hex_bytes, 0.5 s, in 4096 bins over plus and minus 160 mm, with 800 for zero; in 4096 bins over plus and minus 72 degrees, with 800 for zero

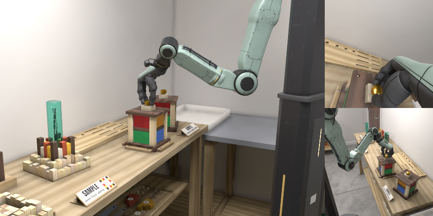R -62 289 1466, 0 100 0, -59 0 81, 22, tips 16 29 148, 32 68 150, 9 71 150, -13 52 67. Base. Camera 467, 0 21 98, 100 -1 0

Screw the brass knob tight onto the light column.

7F67F680280480790CF158167FF800800800800800800800800800800800800800
